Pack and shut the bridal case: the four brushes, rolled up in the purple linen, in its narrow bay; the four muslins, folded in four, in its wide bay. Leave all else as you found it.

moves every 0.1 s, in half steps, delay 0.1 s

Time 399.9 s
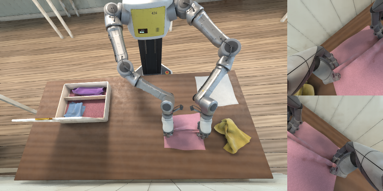C564 R521751305500600500498500400014t516535635i525564636m507565635r489561632e454687389 L571751303500600501502499600020t515468634i525433636m506432635r489436631e608672404

Rt501507500i500493500m500495500r500494500 Li500506500m500504501r500505500
R500504502t501507499i500493499m500495500 L497504504500500500500t501496501i500506500m500504501r500506500
Rt501507499i500493499m500494500r500495500 Lt501496500i500506500m500505500r500506500
Rt501507500i500493499m500494500 L500504502t501495500i500506500m500505500r500506500
Rt500502499m500494499 Lt501494500i500506500m500505500r500505500
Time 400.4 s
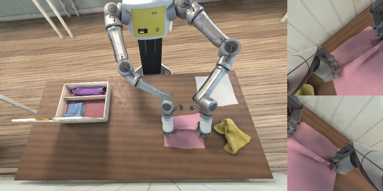C564 R521751305500600500498500400000t517541635i526557636m507558636r489553631e454687389 L570751303500600501502499600007t516463634i525441636m506439635r489444632e608672404

R498504502t501504499i499496499 Li499506499m500505500
R498504502t502515495i497492497m499494497 Lt501494500i499506499m500505500
Rt503524493i496489496m499493497 Lt501493500m500505500
Rt504530489i496485494m499492496 Lt501497499m500505500
Rt504529489 Lt502487496i498506498m500504498
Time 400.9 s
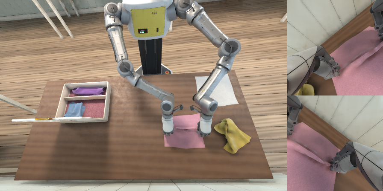C564 R521751305500600500498500400000t517541636i526555636m507556636r489552631e454687389 L570751303500600501502499600000t517460636i525447635m506445636r489448632e608672404

Rt503528489 Lt503478492i497509496m500506496
R498502502t503528489 L499504504t503472490i497512495m499507496
Rt503528489i493488495 Lt503473489
Rt503528489 Lt503474490
Rt503528489 Lt502478491
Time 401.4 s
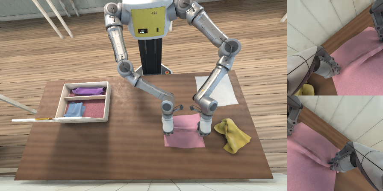C564 R521751305500600500498500400000t517543636i528553636m507556636r489552631e454687389 L570751303500600501502499600000t518454634i526451634m506446635r489448632e608672404

Rt503528489i495486494 Lt502478491
Rt503528489i495486494 Lt502478491
Rt503528489 Lt502478491i495509496
Rt503528489i493488495 Lt502478491
R498500502t503528489 L502502500t502478491
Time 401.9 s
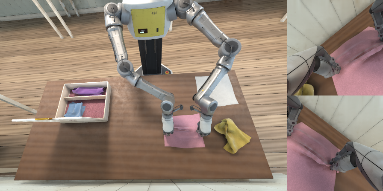C564 R521751305500600500498500400000t517543636i527554636m507556636r489552631e454687389 L570751303500600501502499600000t518454634i527450634m506446636r489448632e608672404

R498498502t503527489 L502500502t502478491
R498492500t503527489i496485494m499491496 L500494502t502478491
R498484502t503527489 L500486502t502478491
R499480504t503527489 L500480502t502479491
R499480504t503527489 L500480502t502479491
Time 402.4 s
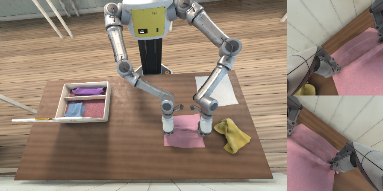C564 R521748305500600500498500400000t517543636i526555636m506555636r489552631e453686388 L570748303500600501502499600000t518453634i527449635m506446636r489448632e609670404

R498480502502502500500t503527489 L500480502t502479491
R498480502t503527489 L500480502t502479491
R500480502t503527489 L500480502t502479491
R500482502t503527489 L499480504t502479491
R498484502t503527489 L499484504t502479491
